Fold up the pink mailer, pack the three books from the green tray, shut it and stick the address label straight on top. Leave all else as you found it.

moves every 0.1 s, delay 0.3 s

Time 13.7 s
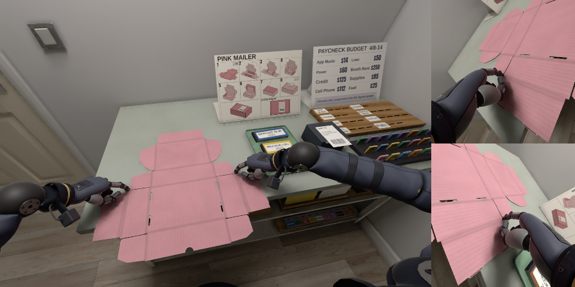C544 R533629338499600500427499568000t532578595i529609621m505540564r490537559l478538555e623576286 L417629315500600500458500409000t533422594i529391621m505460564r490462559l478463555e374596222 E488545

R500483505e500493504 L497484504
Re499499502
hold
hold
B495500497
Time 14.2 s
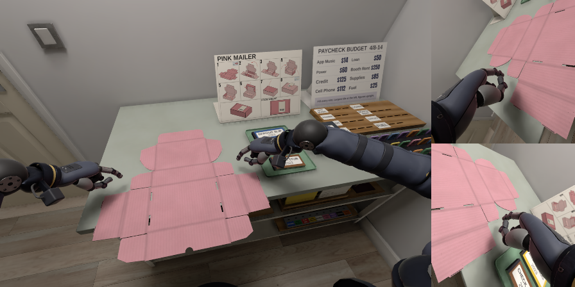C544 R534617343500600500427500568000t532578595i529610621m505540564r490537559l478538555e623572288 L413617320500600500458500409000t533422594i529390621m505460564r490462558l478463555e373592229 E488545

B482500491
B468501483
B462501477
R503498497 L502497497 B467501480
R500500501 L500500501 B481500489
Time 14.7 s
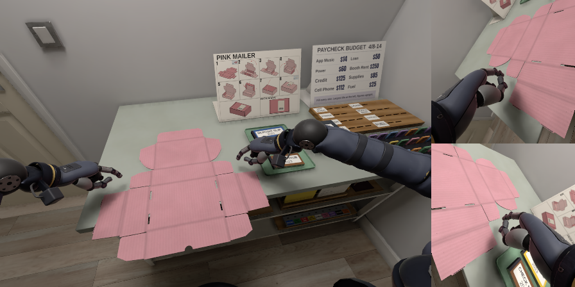C545 R534617343500600499427500568000t532578595i529610621m505540564r490537559l478538555e623572287 L413617319500600499458499409000t533422594i529390621m505460564r490462558l478463555e373592227 E488545

hold
hold
hold
R501499498
hold
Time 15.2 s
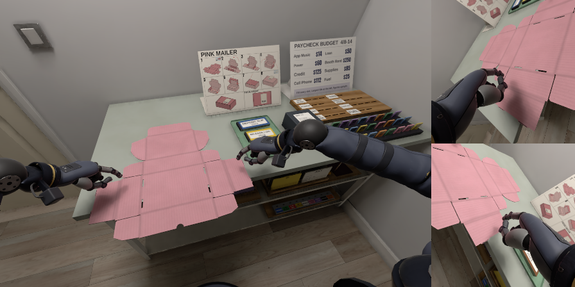C544 R534616344500600500427499568000t532578595i529610622m505540564r490537559l478538555e623572289 L413616320500600500458500409000t533422594i529390621m505460564r490462558l478463555e372592229 E488545

hold
hold
hold
hold
hold
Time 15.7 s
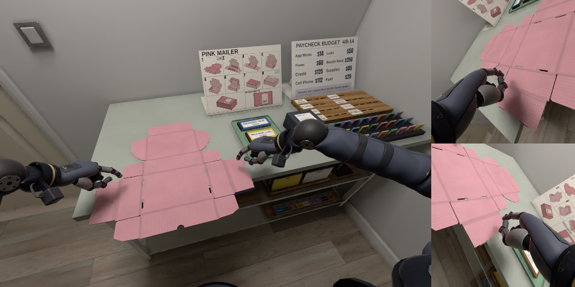C544 R534616343500600500427500568000t532578595i529610622m505540564r490537559l478538555e623572289 L413616320500600500458500409000t533422594i529390621m505460564r490462558l478463555e372592229 E488545

Lt500503504i499500500m500501501
Lt498521520i498501501m500503514r500500501
Lt493548531i496504503m500484546r500499503l501500501
Lt486574525i496504503m500456557r500500503l501500502
Lt487563512i497504503m501435543r500498505l501499504
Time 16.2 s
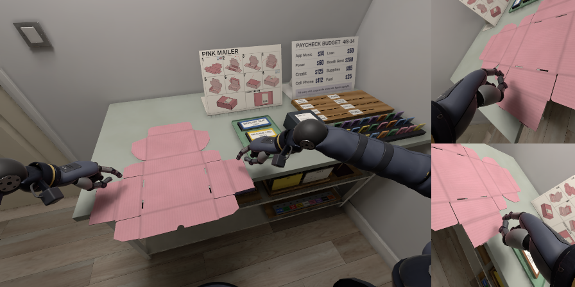C544 R534616343500600500427500568000t532578595i529610622m505540564r490537559l478538555e623572289 L413616320500600500458500409000t533422594i529390621m505460564r490462558l478463555e372592229 E488545

Lt489544499i498501501m501448516r500499504
Lt494522496m501472501r500499503
hold
Lr500499501l500499501
Lr500499501
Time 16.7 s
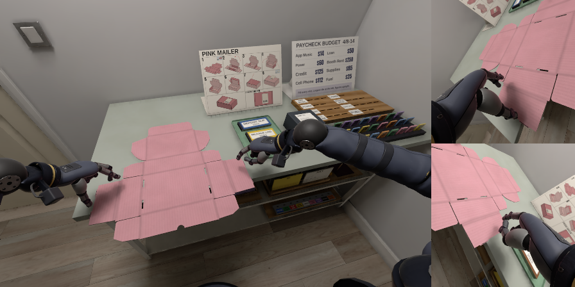C544 R534616343500600500427500568000t532578595i529610622m505540564r490537559l478538555e623572288 L413617320500600500458500409087t518501626i524395625m506403627r490461564l479462558e373592229 E488545

R498501506501497502500 L509499500503501503500
R495504515502493504500 L523498500508504508500
R494506521503491506500 L532498499511506512500
R493506523503491507500 L534498499512506513500
R493506523503490507500 L534497500512506512500
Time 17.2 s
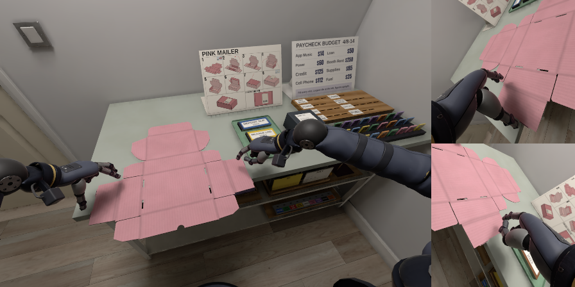C544 R534617344499600501426499567000t532578595i529610622m505540564r490537559l478538555e623572289 L414616320498600501457501409096t515512623i524394624m507394625r490460566l478461560e373593229 E488545

R492506522504490507500 L534497500511506512500
R492506522504490507500 L533498499511506512500
R493506522504490507500 L533499499512506512500
R493506522503490507500 L533498499512505512500
R493506522503490507500 L533498500512505513500
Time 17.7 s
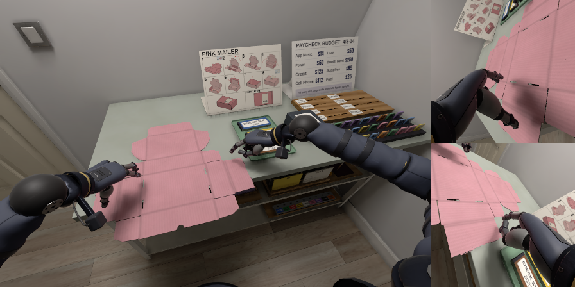C544 R529620356486599505416486552000t532578595i529610622m505540564r490537559l478538555e619576292 L431615321477595523447508416096t515512623i524394624m507394625r490460566l478461560e378600235 E488545

R493506523504490506500 L533499500512506513500
R493507523504490506500 L533499500512506512500
R492506523503490506500 L533500499512506512500
R492506522503490506500 L533502499512506512500
R492506523504490507500 L525513500510505509500
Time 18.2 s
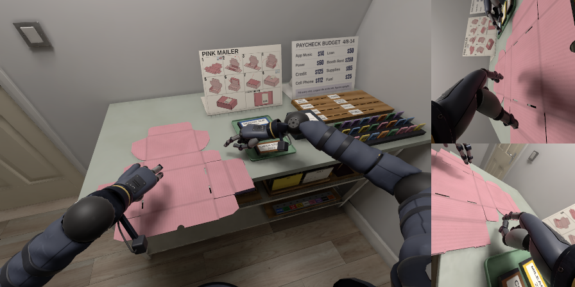C544 R525623368473596506410472534000t532578595i529610622m505540564r490537559l478538555e610584298 L448614321460580546436512424096t515512623i523394624m507394625r490460566l478461560e389610243 E488545

R493506523504490507500 L514527500507503504500
R494504516503493505500 L505526499
R496501507 L501513499
hold
hold
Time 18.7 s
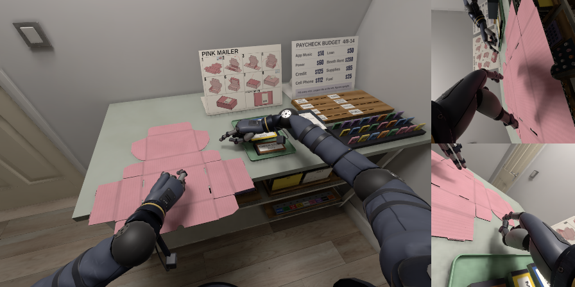C545 R521626379461592506410460517000t532578595i529610622m505540564r490537559l478538555e595591307 L462617322453562563428513432096t515512623i524394624m507394625r490460566l478461560e399618244 E488545

R501502500 L500501500501500500500
R499507500 L500506501502500499500
R498512500 L501512501503501497500
R499514500e497502501 L501512501504501496500
R499514501 L500509500504500496500
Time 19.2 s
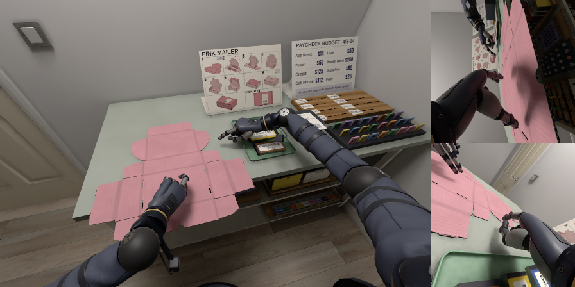C544 R520627383458590506410457512000t532578595i529610622m505540564r490537559l478538555e592591308 L463622322453561564427515433096t515512623i524394624m507394625r490460566l478461560e399619241 E488545

R499508501 L499506500
R495504499500499501500
R478502496501498505500 Lt505500500
R460503491501496509500
R455502490501495510500 Lt506500500
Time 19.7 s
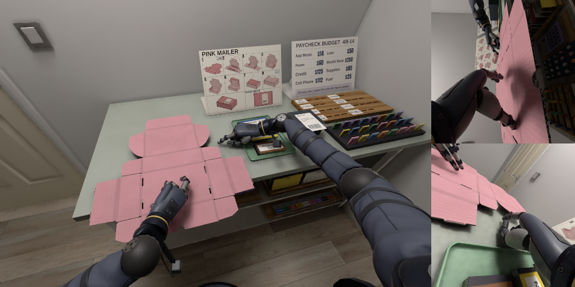C544 R519633383458590506410457512000t532578595i529610622m505540564r490537559l478538555e590593308 L463627322457560568428522434096t512512623i524394624m507394625r490460566l478461560e398619236 E488545

R459500492501496509500 L499502501499500500500t506499501
R463497493501496509500 L500504501496500504500t506499501
R467495493500495510500e479506503 L501506501492500508500t506499501
R478489489500494512500 L502507501490500511500
R490483486500492514500 L501509502489500512500i503502501
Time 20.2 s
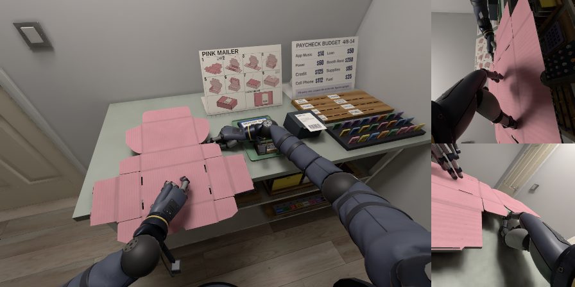C544 R503634379447584504416446506000t532578595i529610622m505540564r490537559l478538554e581599309 L463627322456560567428521434096t513513622i524394624m507394625r490460566l478461560e398619236 E488545

R498482482500488512500 L500510502491500509500t499500500i507503501
R500484479500485507500 Lt497500500i510503502
R502488478500483501500i503503498 Lt496500500i511503502
R503491478501482497500i504503498 Li512503502
R504495479503484491500i504504498 Lt499501500i513503502
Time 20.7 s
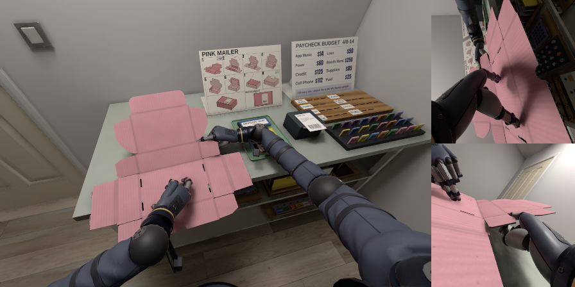C544 R491627373429570495430429496000t532578595i526607623m505540564r490537559l478538554e574602309 L464627323448560561426503433096t519512623i515393623m505394625r490460566l478461560e402620244 E488545

R506499480505488487500t501501499i504504498 Li514503502
R508501480505492484500 L499509500i513504502m501499500
R509503479506496483500i502503499e525489498 Le500498506
R508506479507499482500t501501499
R508508480506500483500i502501500 Li511504501
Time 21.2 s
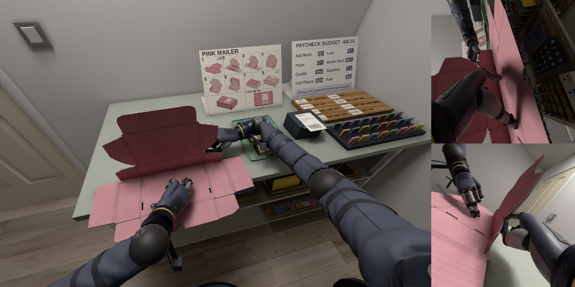C544 R493623361439576479428435475000t532577595i529609621m505540564r490537559l478538554e575598312 L464628323448561560426503433096t514513623i520393624m506394625r490460566l478461560e402620244 E488545

R505506487504501489500t502500500i500498501 Lt501499500i511504501
R502502497501500497500 Li512504501
R498499507498499504500i501496502
R495495517496500510500t502498501i501496502 Li512503501
R493494522496502513500i500496502
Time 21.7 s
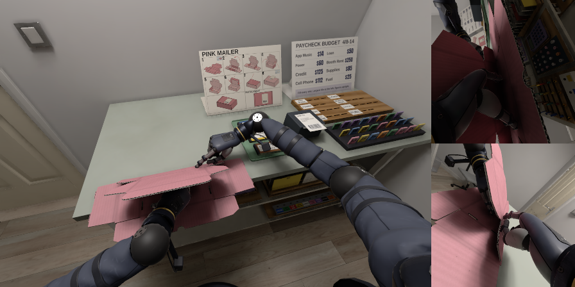C544 R497625353461591486414459468000t532579593i529614620m505540564r490537559l478538554e586594311 L464628323448561560426503433096t515513623i521394624m506394625r490460566l478461560e402620245 E488545

R494497521496503514500t500498501
R494500521496504513500t500499502i499500500 Li512504501
R494502524496506512500 L498508501495500502500
R495504527497507510500 L496497502495502498500
R500505528498508506500t499500500 L494487503495504495500t499500500
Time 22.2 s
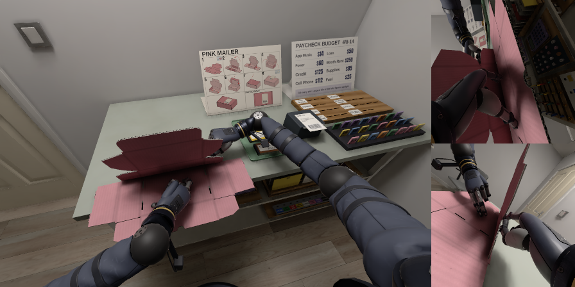C544 R495622360446582482422443473000t534578594i529609622m505540564r490537559l478538554e579596312 L464627323448560561426503433096t516512623i523394624m506394625r490460566l478461560e402620245 E488545

R518498525500509499500 L493487505491507494500i508504501
R538488520502511493500e531489498 L492492507487509494500i500501500
R551487513502512490500e548489491 L493496508485510494500i491497499
R553490505501513489500e552491484 L493498509485511494500i490496499
R551493494501513489500e555493475 L492499509485511494500
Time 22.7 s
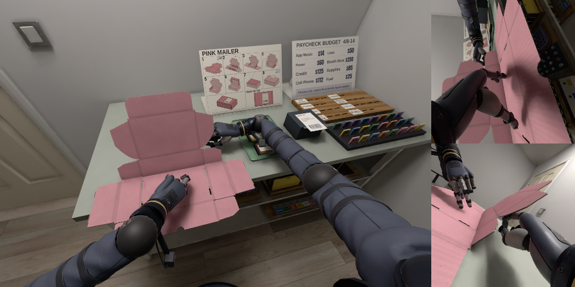C545 R495623372434574486428432486000t533578595i529610622m505540564r490537559l478538554e572596314 L462624323457568559422505437096t515512623i535398625m506394625r490460566l478461560e397616246 E488545

R546493482503512489500e557491468 L491498509485510493500i497499500
R534495466504507491500e554490463 L492499508485510493500
R522496453506502493500e549488461 L493499508485510493500i499500500
R511498446508498495500e542487461 L492499509485510493500
R503499443509496497500e536485462 L492499510485510493500
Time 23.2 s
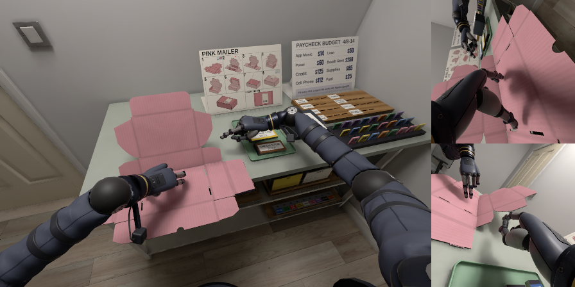C545 R523618373449586503414449502000t533578595i529610622m505540564r490537559l478538554e600591303 L458623328475586544412499453096t515512623i525394624m506394625r490460566l478461560e387604252 E488545

R496501443512495499500e531484464 L492500509485510493500
R491504444514494500500e526483467 L494501508486509494500
R489504444515494500500 L497508505491506497500
R488504444515494500500 L499515502497502500500
R487506445515494500500 L500520499499500502500
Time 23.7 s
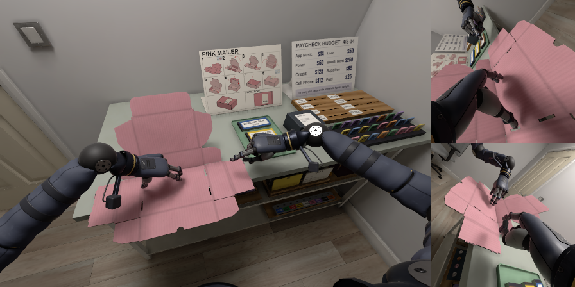C544 R528617346456588517410457493000t533578595i529610622m505540564r490537559l478538554e622583283 L455623332493597521405500470096t515512623i524394624m506394625r490460566l478461560e385597260 E488545

R484509447516494501500 L500519499500500502500
R478514452517495503500 L500518499499500503500
R472518459517496504500 Lt501500500
R471519465515496504500 Lm501499502
R472517469514496505500e490537487
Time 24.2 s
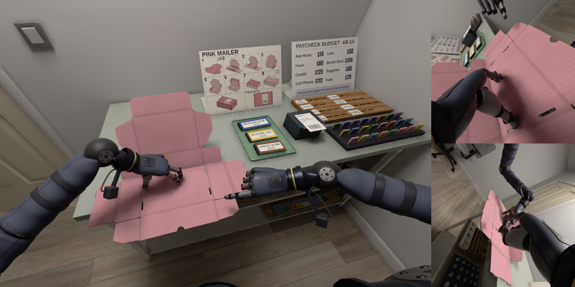C544 R522620318453580537412462472000t533578595i529610622m505540564r490537559l478538554e631573271 L454628334497599515403501475096t514512623i523394624m506394624r490460566l478461560e387598262 E488545

R478513477511497504500e490535483
Lt502499501
R498502500 Li501500500m501498503
R500501503 Lt502498500
hold
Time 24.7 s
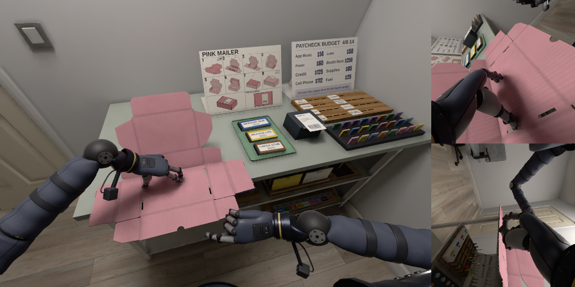C544 R507628299445563554417465456000t533578595i529610622m505540564r490537559l478538554e628587264 L454628334498599516403502475096t514513622i523394624m506395624r490460566l478461560e387598262 E488545

Lm501497502
Lt499497501
Lt502497501
R500501504 Lt504497501m500497501
Lt500497501i500500499m500496501
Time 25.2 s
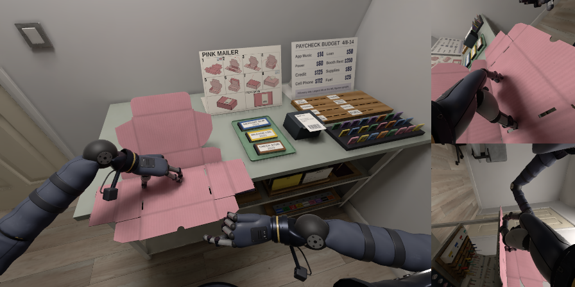C544 R507628299445563555417466455000t533578595i529610622m505540564r490537559l478538554e627588264 L454628334499599517403503476096t514513622i524394624m506395625r490460566l478461560e387598261 E488545

Lt503497501
R501501503 Lt504497501i500501500
Lt501497501i499503502
Lt504497501i499502502
Lt503497501i500501501
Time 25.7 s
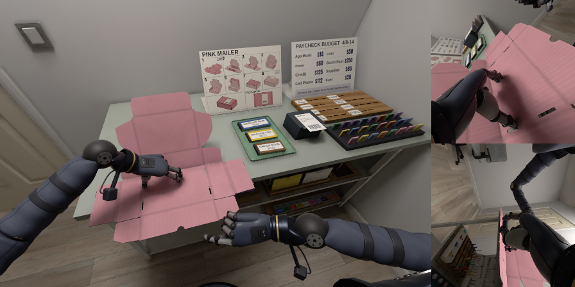C544 R507628299445563555417466455000t533578595i529610622m505540564r490537559l478538554e627588264 L454628334499599517403503476096t514513622i524395623m506394625r490460566l478461560e387598261 E488545

Lt499497501i500499500m500496502
R500501502 Lt504497501
Lt503497501i500498499m500495501
Lt500497501
Lt499497501
hold
Lt504497501i500497499
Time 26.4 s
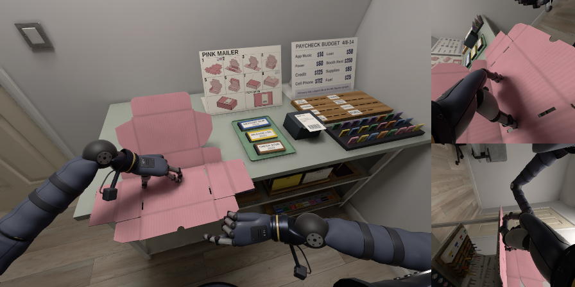C544 R507628299445563555417466455000t533578595i529610622m505540564r490537559l478538554e627587265 L454628334499599517403503476096t515512622i524396625m506394626r490460566l478461560e387598261 E488545

Li501496499
Lt501497501
Lt504497501
Lt501497501m500495501
Lt502497501i500501500
Lt503497501
Lt505497501
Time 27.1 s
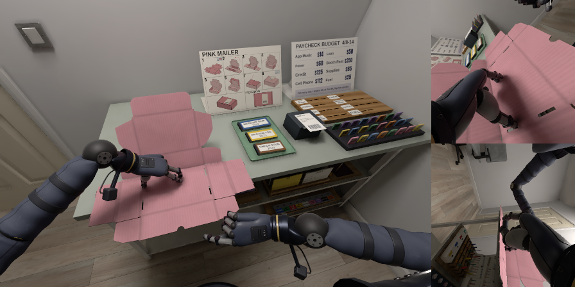C544 R507628299445563555417466455000t533578595i529610622m505540564r490537559l478538554e627587265 L454628334499599517403503476096t514512622i524393624m506394625r490460566l478461560e387598261 E488545

Lt504497501i500501501
L501517500
Lm500495500
Lt503498500
hold
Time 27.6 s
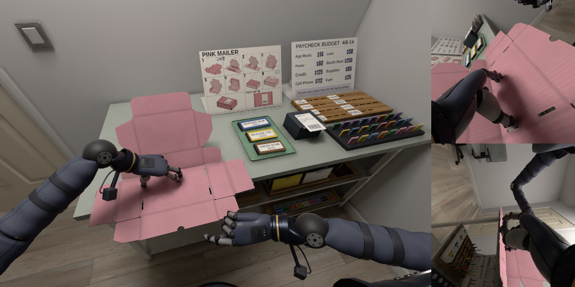C544 R507628299445563555417466455000t533578595i529610622m505540564r490537559l478538554e627587265 L454628334498599517403503476096t515512623i524393624m506394625r490460566l478461560e387598261 E488545

Lt504498500i499501500
Lt505496501
hold
hold
Lt503496501i500502501
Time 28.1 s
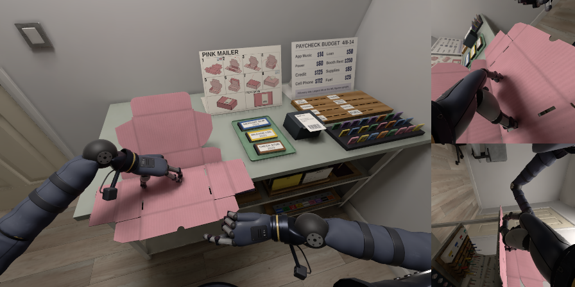C544 R507628299445563555417466455000t533578595i529610622m505540564r490537559l478538554e628587265 L454628334498599516403502476096t515512622i524394624m507393625r490460566l478461560e387598262 E488545

R495509504501500500500 Lm500496502
R487524507502500501500
R483528514502499502500
R484518524 Li500501500
R489504527500500500500
R492491522 Lm499496501
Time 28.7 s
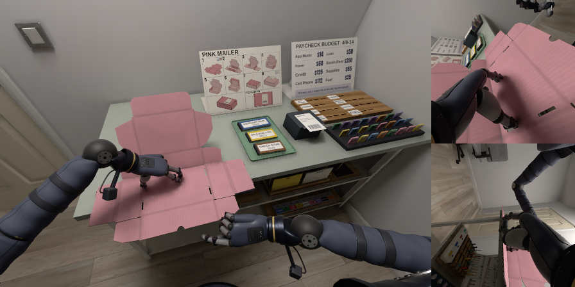C544 R505631300444562556417466455000t533578595i529610622m505540564r490537559l478538554e625592265 L454628334498599517403502476096t515512622i524394624m507393625r490460566l478461560e387598262 E488545

R495481518498500499500m500501500
R496473515497499498500i499500500 Li500502500
R497471517494500495500i497500500 Li500503501
R495471521491501491500 Li500503501
R494476523488501488500i496500500 Li500504501m501498500
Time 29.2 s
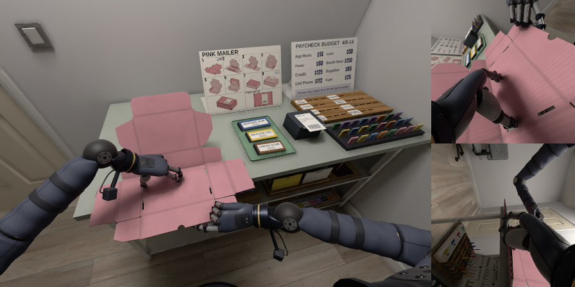C544 R498633310443561555418466453000t533578595i532611621m505540564r490537559l478538554e619597273 L454628335498599517403503476096t515511622i523395624m506392626r490460566l478461560e387598262 E488545

R494482524486502488500t499501499i496499500 Li500505501
R495488524485502488500 Li500506502
R495491523484503488500i497498500 Li500507502m502498501
R495495523484504489500t499501499 Li500509503m502499501
R495499523484506490500i496498501 Li500511503
